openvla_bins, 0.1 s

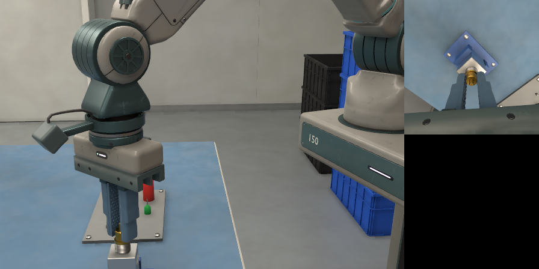R -102 119 583, 0 95 31, -80 -19 57, 15. Camera 395, 0 -95 -31

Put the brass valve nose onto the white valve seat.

128 128 128 128 128 128 67
